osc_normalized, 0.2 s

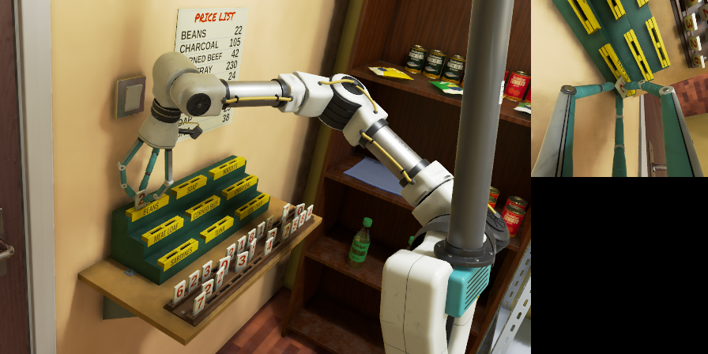R 694 141 171, 23 5 -97, -64 76 -11, 22, tips 0 -18 199, 15 9 199, -14 8 199. Base. Camera -80 733 711, 54 -72 -43, -74 -65 17

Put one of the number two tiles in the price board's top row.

[-0.004, 0.001, 0.024, 0.000, 0.000, 0.000, 0.66, 0.000, 0.000, 0.000, 0.000, 0.000, 0.000, 0.000, 0.000, 0.000, 0.000, 0.000, 0.000]
